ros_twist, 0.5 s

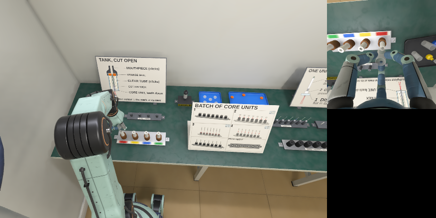R 394 99 145, -1 -1 -100, 56 83 -1, 19, tips 0 -18 146, 14 8 146, -16 9 146. Base. Camera -31 -171 996, 54 4 -84, 4 -100 -2

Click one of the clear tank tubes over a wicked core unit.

twist: {linear: {x: -0.001, y: 0.010, z: -0.029}, angular: {x: -0.06, y: 0.00, z: 0.00}}
gripper: {position: 0.004}
thumb: {thumb_x: 0.000, thumb_y: 0.000, thumb_z: 0.000}
index: {index_x: 0.000, index_y: 0.000, index_z: 0.000}
middle: {middle_x: 0.000, middle_y: 0.000, middle_z: 0.000}
cmd_vel: {linear: {x: 0.000, y: 0.000}, angular: {z: 0.000}}
